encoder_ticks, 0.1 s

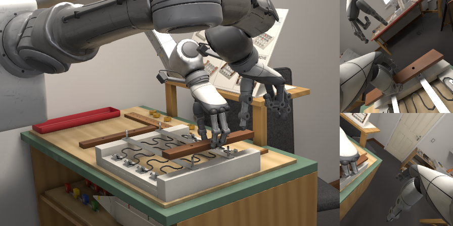R joints 54 103 -60 122 -108 48 -133, 505 -396 235, 0 0 -100, 100 -1 0, 104, tips 9 -10 133, 26 112 135, 7 113 135, -11 43 72. L joints 107 17 -125 91 4 9 101, 518 -195 134, 0 0 -100, 0 100 0, 29, tips 15 -29 134, 26 -74 135, 7 -74 135, -11 -46 60. Torso joints 750. Base. Camera -353 -1279 592, 55 79 -26, 81 -58 -5
2666,3217,1369,3432,822,2597,534,104,9,-10,133,26,112,135,7,113,135,-11,43,72,3268,2236,625,3079,2091,2147,3195,29,15,-29,134,26,-74,135,7,-74,135,-11,-46,60,750,0,0,2048

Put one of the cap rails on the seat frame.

2665,3218,1369,3431,823,2594,532,104,9,-10,133,26,112,135,7,113,135,-11,43,72,3262,2234,626,3076,2089,2143,3191,14,14,-45,129,25,-65,133,6,-67,133,-11,-46,60,750,0,0,2048
